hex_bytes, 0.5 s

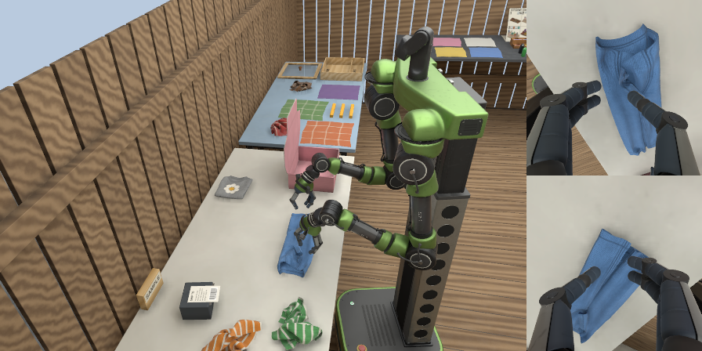R 98 1205 1501, -10 99 3, 92 8 38, 38, tips 0 -28 145, 12 27 147, -12 27 146. L 95 1199 1223, -14 99 3, -80 -13 58, 37, tips 0 28 146, 12 -26 147, -12 -27 147. Base. Camera 1299, -4 56 82, 100 7 0

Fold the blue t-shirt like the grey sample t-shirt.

4B646C79C7997F85CDB2D8008008008007FE80E8008008008B27B08117CF812A59B46800800800800800800800800800800800800
